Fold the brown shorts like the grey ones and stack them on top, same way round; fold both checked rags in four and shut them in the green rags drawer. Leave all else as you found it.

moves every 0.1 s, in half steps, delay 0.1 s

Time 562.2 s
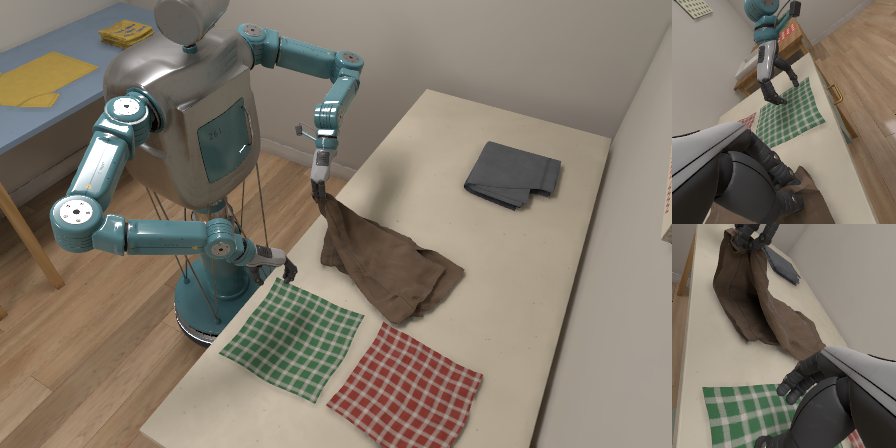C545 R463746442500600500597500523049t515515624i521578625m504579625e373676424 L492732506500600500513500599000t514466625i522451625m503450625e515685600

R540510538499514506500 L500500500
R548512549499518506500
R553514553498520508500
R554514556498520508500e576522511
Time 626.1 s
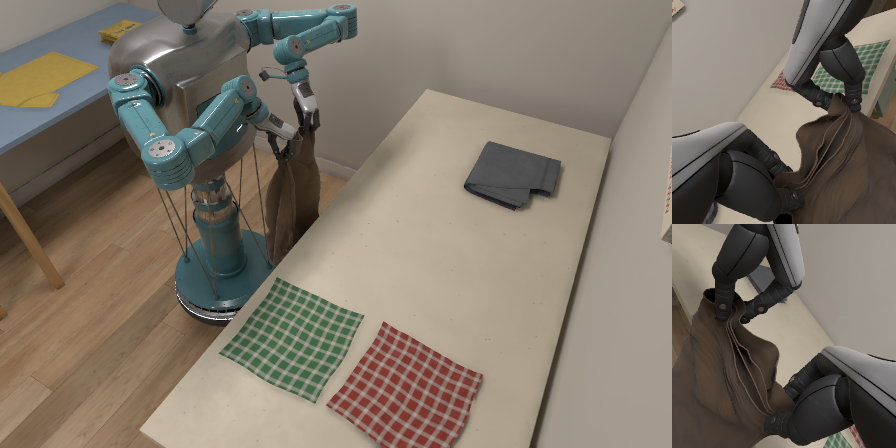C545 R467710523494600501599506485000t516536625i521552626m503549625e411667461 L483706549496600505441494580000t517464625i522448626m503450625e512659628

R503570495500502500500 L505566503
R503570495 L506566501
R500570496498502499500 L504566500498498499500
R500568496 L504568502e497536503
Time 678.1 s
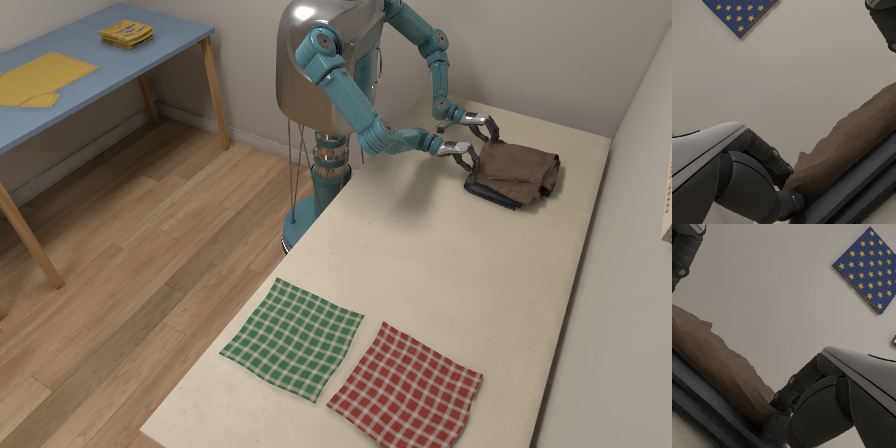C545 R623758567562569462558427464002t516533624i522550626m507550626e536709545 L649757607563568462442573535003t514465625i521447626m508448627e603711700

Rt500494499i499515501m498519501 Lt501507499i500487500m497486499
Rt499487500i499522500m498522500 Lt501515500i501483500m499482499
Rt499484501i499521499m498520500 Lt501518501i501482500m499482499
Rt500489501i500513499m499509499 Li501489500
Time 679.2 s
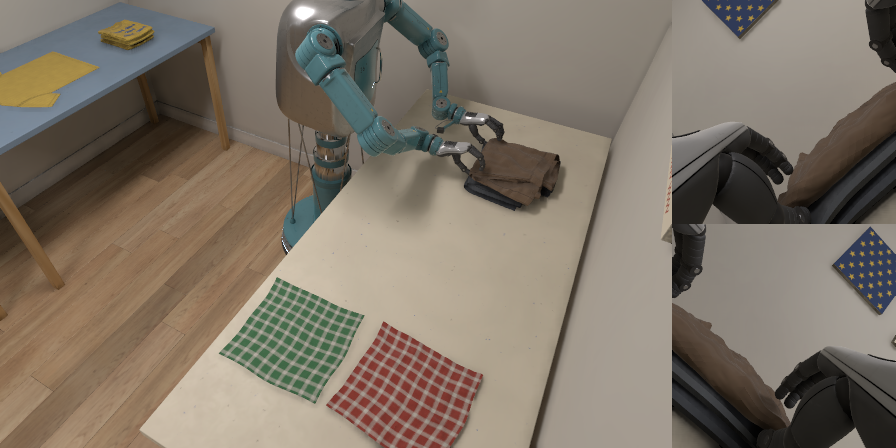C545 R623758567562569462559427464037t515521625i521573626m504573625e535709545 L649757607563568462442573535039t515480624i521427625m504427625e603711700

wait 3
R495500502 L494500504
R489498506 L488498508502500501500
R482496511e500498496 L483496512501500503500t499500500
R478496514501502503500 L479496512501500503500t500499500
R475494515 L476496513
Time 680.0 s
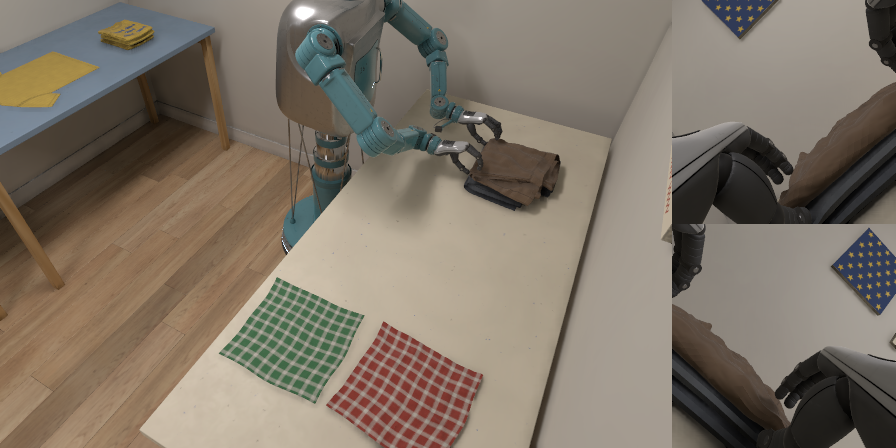C545 R621757568562569462559427464037t515521625i521573626m504573625e535709545 L646757609562569462441573536039t515481624i521427625m504427625e603711702

R475494515501500503500 L475494515502500501500e501494516
R475494515 L475494515501500503500
R477496516501500503500 L478494514501500503500
R481498513 L481498513
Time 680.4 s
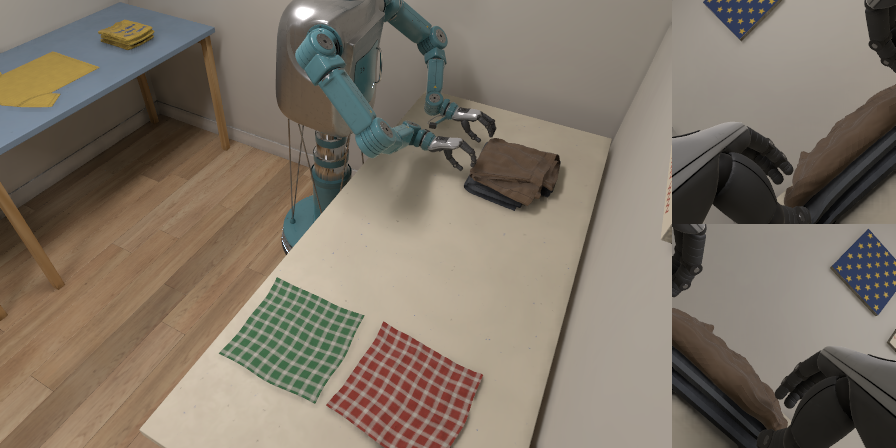C545 R616756571561570462560429464037t515521625i521573626m504573625e534710544 L641756612561570463440572536038t515480624i521427625m504427625e603710705

R485498509 L485498509
L491500505
hold
hold
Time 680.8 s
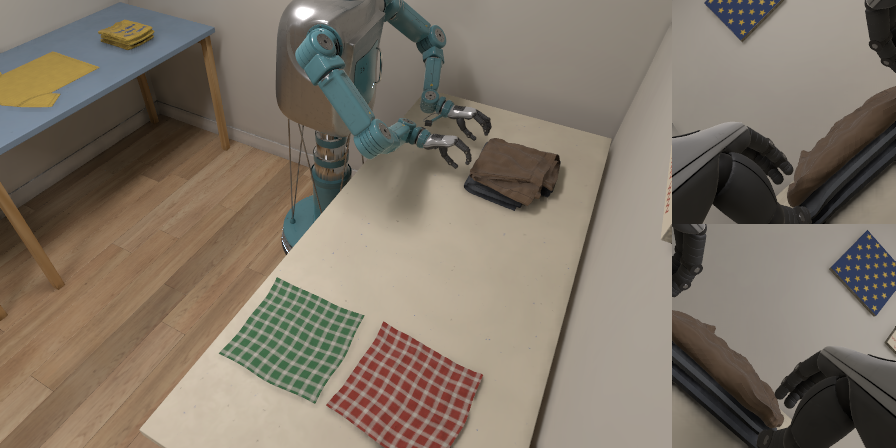C545 R612756573560571463560429463037t515521625i521573626m504573625e533710543 L638755614561570463440571536038t515480624i521427625m504427625e602710708

hold
R494486495505500504500 L502486505504500506500
R487470490507500510500 L503470512507500510500
R485454480510500516500e492462456 L505454518510500516500
R484444473513500519500e489450448 L508446521512500521500e527448528
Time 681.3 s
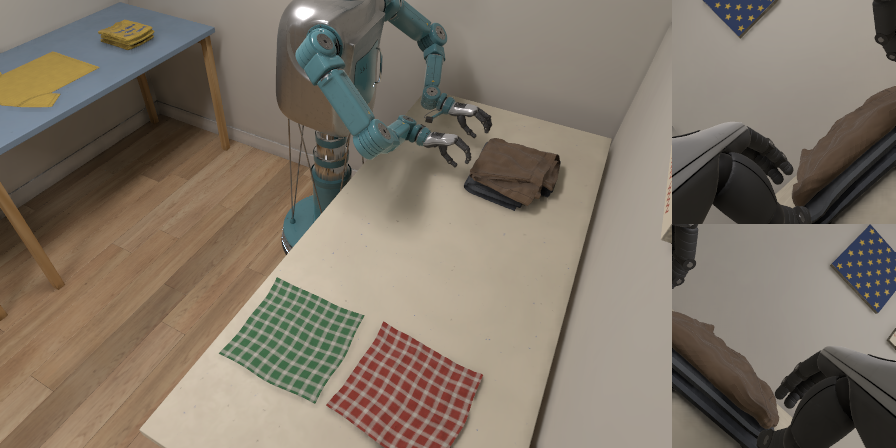C545 R611753572558574464563432461037t515521625i521573626m504573625e532709541 L638752615558573465437568538038t515480624i521427625m504427625e603708710

R487440465514500522500 L516442518513500524500e528440524
R493444462515500525500 L522444515515500525500e527440517
R499446460514500526500 L525446514515500525500e525440512
R501446459514500526500 L525446512517500525500
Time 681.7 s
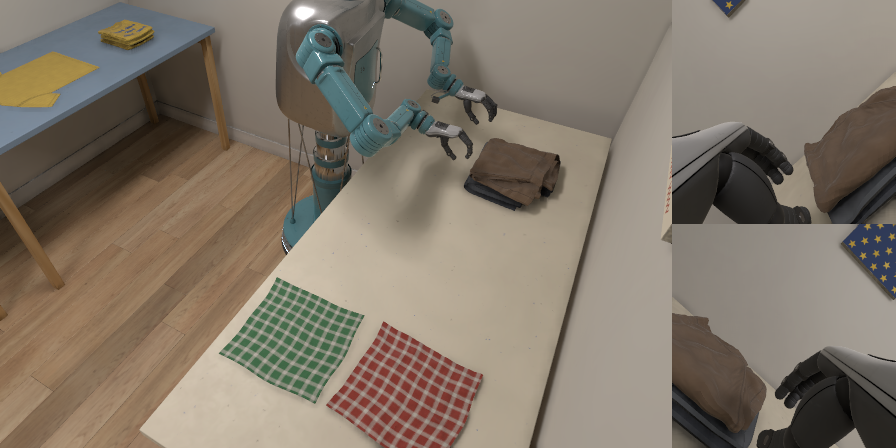C545 R608740565543586474574450455037t515521625i521573626m504573625e528695528 L641740620543586474426550545038t515480624i521427625m504427625e610693716

R501444459517500525500 L525446512517500525500
R499446460517500525500 L523446513516500527500
R501448461517500525500 L525448514516500527500
R503448460516500527500 L526450510516500527500
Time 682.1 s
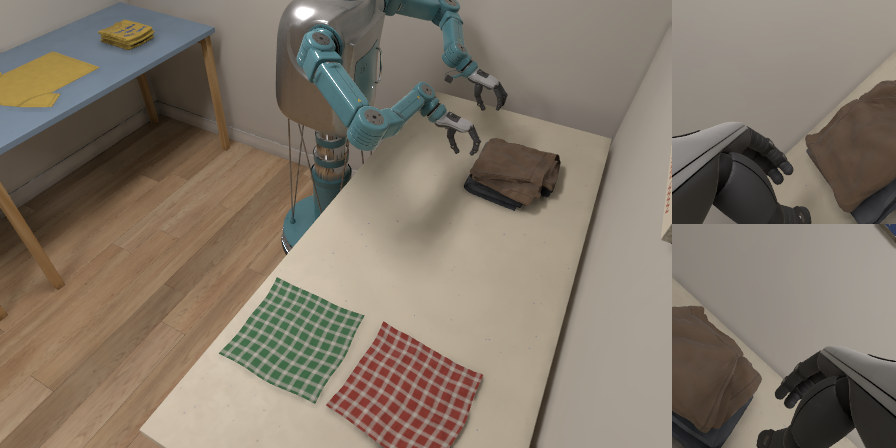C545 R607729556526595484581470450037t515521625i521573626m504573625e525684521 L646729623526595484419530550038t515480624i521427625m504427625e614681716

R505448456516500527500 L527450508516500527500
R505450456517500525500e497450488 L527450508516500527500
R505452456517502525500 L529450509517500525500
R506452459515500525500 L529454509515500525500e510456474
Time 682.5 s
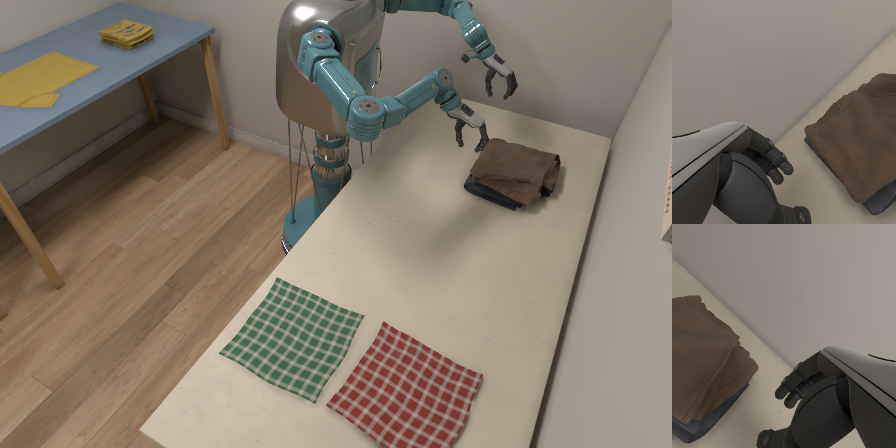C545 R608718548507600496585492448037t515521625i521573626m504573625e524674519 L651718626507600496415508552038t515480624i521427625m504427625e617671713

R504460469512500521500 L523462506512500521500
R502470477509500515500 L515472505509500515500
R501486487505500509500 L505486503505500509500
L502494501
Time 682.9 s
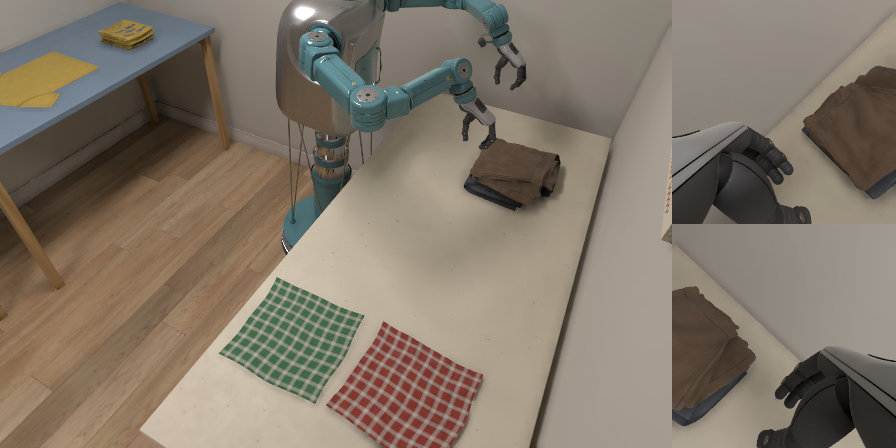C545 R608710542493600504585508448037t515521625i521573626m504573625e525669519 L655711627493600504415492552038t515480624i521427625m504427625e618666709

hold
hold
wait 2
L500502500
R499502497
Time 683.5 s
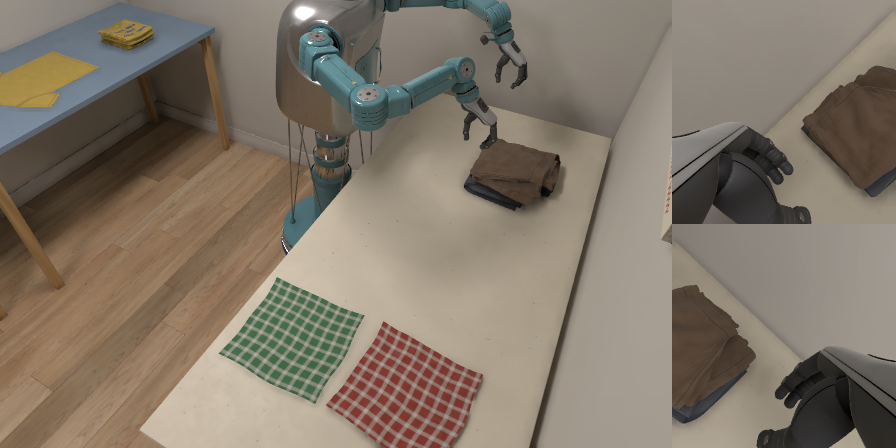C545 R608710542492600504585509448037t515521625i521573626m504573625e525669519 L655711627492600504415491552038t515480624i521427625m504427625e618666709

hold
hold
hold
B500498500
B499495500
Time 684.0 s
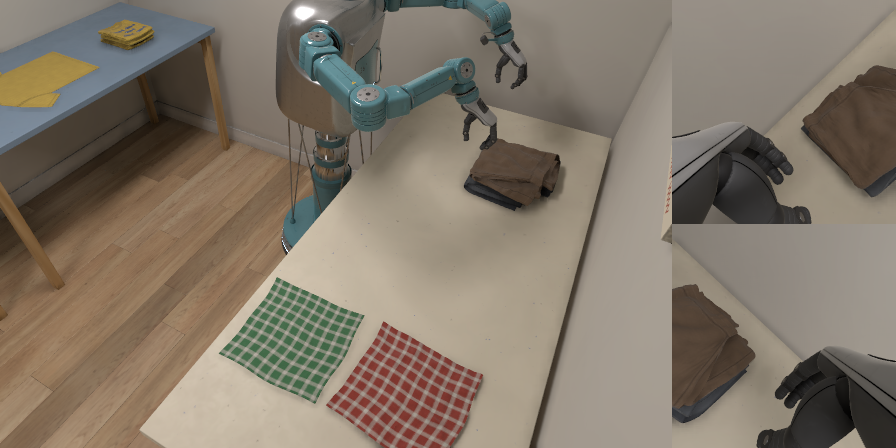C545 R608711541492600504585509448037t515521625i521573626m504573625e525669519 L655711627492600504415491552038t515480624i521427625m504427625e618666709

B498490499
B497484499
B496478498
B495473498
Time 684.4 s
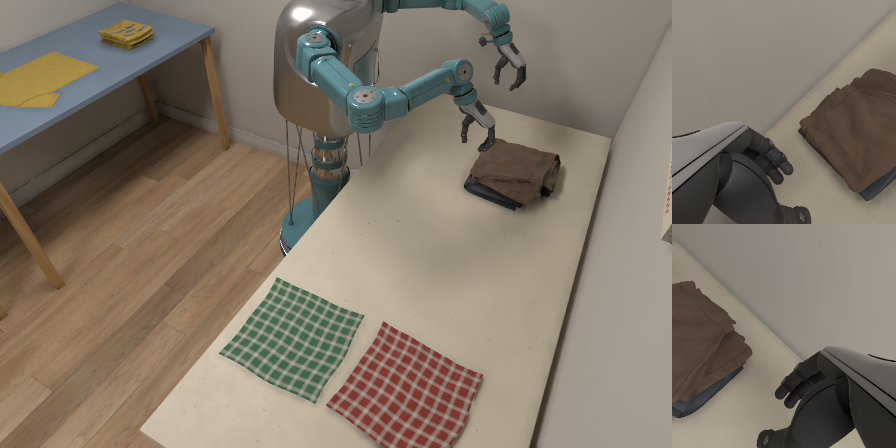C545 R604711537492600504585509448037t515521625i521573626m504573625e520669513 L651711623492600504415491552038t515480624i521427625m504427625e614666703

B494469498
B493464498
B492459497
B492455497
